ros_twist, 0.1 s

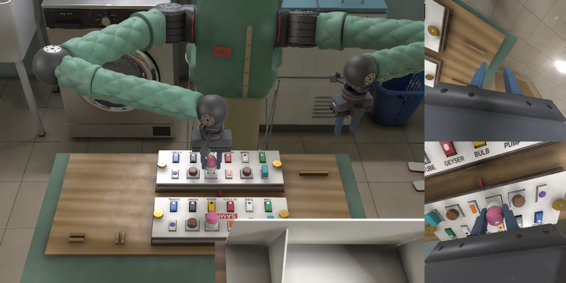R 680 -51 90, 0 0 -100, 7 -100 0, 33. L 590 341 179, 0 0 -100, -34 94 0, 38. Base. Camera 1801 -2 1232, -73 -3 -68, -6 100 2

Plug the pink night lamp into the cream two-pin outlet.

right_twist: {linear: {x: 0.009, y: 0.006, z: -0.021}, angular: {x: 0.00, y: 0.00, z: 0.00}}
right_gripper: {position: 0.024}
left_twist: {linear: {x: 0.000, y: 0.000, z: 0.000}, angular: {x: 0.00, y: 0.00, z: 0.00}}
left_gripper: {position: 0.038}
cmd_vel: {linear: {x: 0.000, y: 0.000}, angular: {z: 0.00}}
